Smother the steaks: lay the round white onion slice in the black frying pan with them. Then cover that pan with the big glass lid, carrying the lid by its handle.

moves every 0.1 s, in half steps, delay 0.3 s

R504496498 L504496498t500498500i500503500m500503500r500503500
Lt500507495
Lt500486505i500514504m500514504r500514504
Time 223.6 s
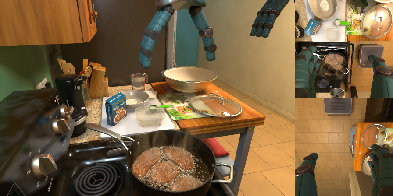C523 R657517480500600500402500479201t500381732i537616735m500616735r463616735e741405409 L525531406500600499598500521202t500620732i537383734m500383734r463383734e605396342

R503498497 Lt500480508i500514504m500514504r500514504
Lt500480508i500514504m500514504r500514504
Lt500479506i500514503m500514503r500514503
Li500514503m500514503r500514503
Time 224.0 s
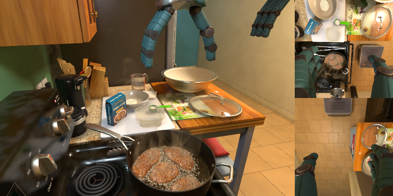C523 R657517480501600499402500479201t500381732i537616735m500616735r463616735e741405409 L525531406500600499598500521194t500615733i537392737m500392737r463392737e605396342

R504496498 Lt500488503i500514503m500514503r500514503
Lt500490502i500514502m500514502r500514502
Lt500492501i500514502m500514502r500514502
Lt500494500i500514501m500514501r500514501
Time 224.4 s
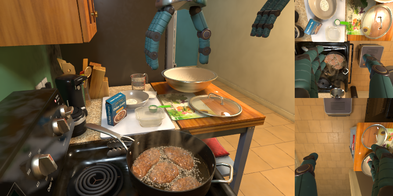C523 R657517480501600500402500479201t500381732i537616735m500616735r463616735e741405409 L525531406500600499598500521154t500592740i537410741m500410741r463410741e605396342

Lt500495500i500514501m500512501r500514501
Lt500495499i500514500m500509499r500514500
Lt500494500i500512500m500506500r500514500
Lt500492499i500509499m500505499r500514499
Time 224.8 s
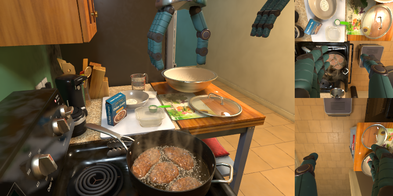C523 R657517480501600499402500479201t500381732i537616735m500616735r463616735e741405409 L525531406500600499598500521128t500583742i537428743m500428743r463428743e605396342

L503494497t500491499i500506499m500505499r500514499
L505492496t500491499i500505499r500514499
L507492495t500491499i500505499m500504499r500514498
Lt500491499i500504499m500504499r500514498
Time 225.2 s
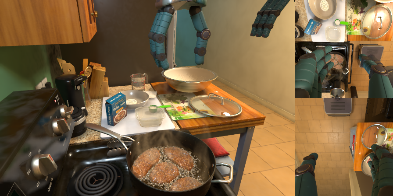C523 R657517480501600499402500479201t500381732i537616735m500616735r463616735e741405409 L525531406500600499598500521111t500576741i537442743m500436742r463446743e605396342

Lt500491498i500504498m500504498r500514497
Lt500492498i500503499m500504499r500514497
Lt500492497i500504498m500504498r500513496
L498500505503496501500t500492497i500504498m500504498r500513496
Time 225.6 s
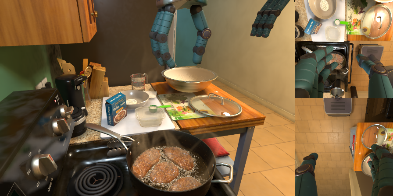C523 R657517480501600499402500479201t500381732i537616735m500616735r463616735e741405409 L525531405500600499598500521095t500565740i537448741m500442741r463463741e606396342

L489506515506488504500t500492497i500504498m500504498r500513496
L479516528507478506500t500492497i500504498m500504498r500513495
L472524538510472509500t500492496i500504498m500505498r500513495
L467528546513468510500t500493497i500504498m500505498r500512495
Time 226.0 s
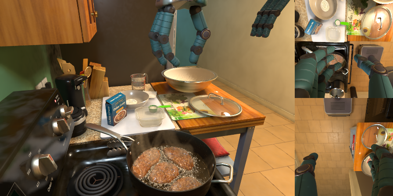C523 R657517480501600500402500479201t500381732i537616735m500616735r463616735e741405409 L524531406499600500597501523078t500554736i537453739m500448738r463480736e606396342

L466528549515466511500t500496498i500504498m500504498r500512494
L465528551516466513500i500503498m500503498r500512494
L466530549514466513500m500502499r500512494
L465530551514466513500r500511493
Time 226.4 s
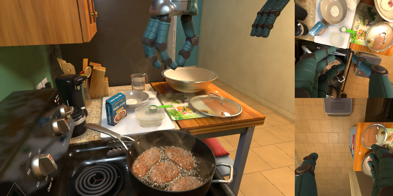C523 R657517480501600500402500479201t500381732i537616735m500616735r463616735e741405409 L518537415494600506590503543064t500545733i537458736m500453736r463496730e604399347

L466530553514466513500r500511493
L460536556517466515500r500511493
L456540562517466515500r500511492
L454550565514468513500r500510492
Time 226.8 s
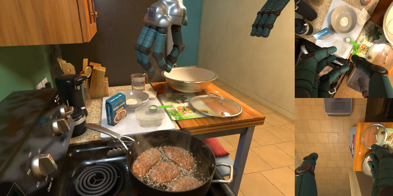C523 R657517480501600500402500479201t500381732i537616735m500616735r463616735e741405409 L509544426485598512577504564060t500544732i537461735m500456735r463511721e602404354

L452556572514472513500r500508493
L450562573513476514500r500505494
L450564571510482513500r500503495
L454564567509490511500r500503496
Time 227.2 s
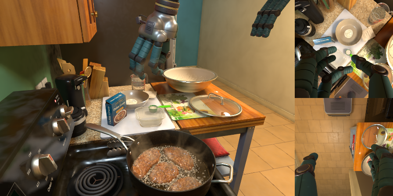C523 R657517480500600500402500479201t500381732i537616735m500616735r463616735e741405409 L499554439474595516559503580060t500544732i537461735m500456735r463524712e601412365

L456564560r500502496
L463554550506500508500r500502496
L471542540r500502496
L486522523505500507500r500502496
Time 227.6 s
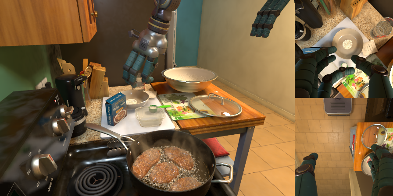C523 R657517480500600500402500479201t500381732i537616735m500616735r463616735e741405408 L488568453467593517550502587060t500544732i537461735m500456735r463529705e598429380

L497504508r500502496
Lr500501496
Lr500501496
Lr500501496
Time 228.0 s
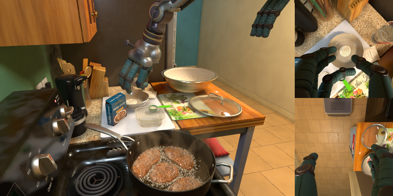C523 R657517480501600500402500479201t500381732i537616735m500616735r463616735e741405408 L483577460465592518549502587060t500544732i537461735m500456735r463531700e594443386

Lr500501496
L502496499r500501496
L502496499r500501496
L502494499r500501496
